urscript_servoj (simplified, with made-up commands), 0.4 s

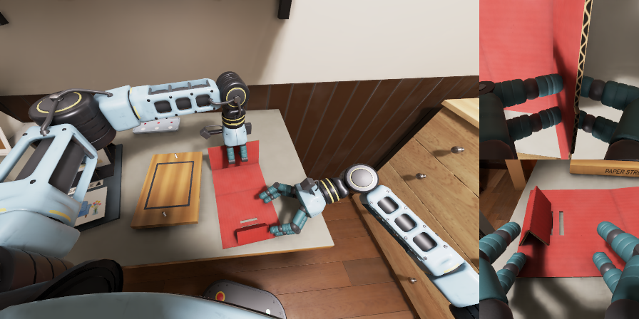R joints 28 42 -42 113 109 -77 22, 328 -20 30, -38 81 -45, 91 42 0, 75, tips 19 -46 131, 19 45 131, -19 46 131, -19 -46 131. L joints 92 35 -91 95 -86 90 86, 480 116 48, -5 -2 -100, 90 43 -5, 0, tips 19 11 107, 19 -4 106, -19 -4 106, -19 11 107. Torso joints 673. Base. Head 13 50. Camera 127 18 470, 63 15 -76, 23 -97 0
right: servoj([0.4877, 0.7302, -0.7274, 1.9729, 1.8957, -1.3379, 0.3794])
right: rq_move(84)
right: set_thumb([0.019, -0.046, 0.131])
right: set_index([0.019, 0.045, 0.131])
right: set_middle([-0.019, 0.046, 0.131])
right: set_ring([-0.019, -0.046, 0.131])
left: servoj([1.6022, 0.6070, -1.5905, 1.6503, -1.4949, 1.5698, 1.4933])
left: rq_move(255)
left: set_thumb([0.019, 0.011, 0.107])
left: set_index([0.019, -0.004, 0.106])
left: set_middle([-0.019, -0.004, 0.106])
left: set_ring([-0.019, 0.011, 0.107])
set_torso([0.673])
set_base([0.000, 0.000, 0.0000])
set_head([0.2306, 0.8675])

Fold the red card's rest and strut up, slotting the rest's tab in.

right: servoj([0.4807, 0.7289, -0.7353, 1.9656, 1.8829, -1.3355, 0.3710])
right: rq_move(83)
right: set_middle([-0.019, 0.044, 0.131])
left: servoj([1.6722, 0.6136, -1.5677, 1.7666, -1.5067, 1.6165, 1.5967])
left: set_thumb([0.019, 0.007, 0.105])
left: set_index([0.019, 0.001, 0.104])
left: set_middle([-0.019, 0.002, 0.102])
left: set_ring([-0.019, 0.003, 0.103])
